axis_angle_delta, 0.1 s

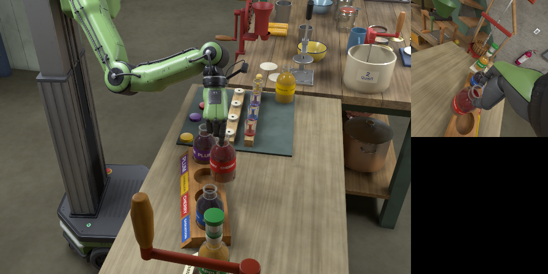R 514 -536 216, 5 0 -100, -2 -100 0, 18, tips 15 24 125, 16 69 126, 7 45 63, -10 43 56. Base. Camera 526 -1524 941, -5 81 -59, 100 5 -1

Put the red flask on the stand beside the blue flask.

position: -1.8 -1.9 0.4; rotation: -0.01 -0.08 -1.00 9.0; gripper: 0.3; thumb: 0.2 2.0 -0.5; index: 0.2 -2.0 -0.6; middle: 0.0 0.0 0.0; ring: 0.0 0.0 0.0
base: 0.0 0.0 0.0
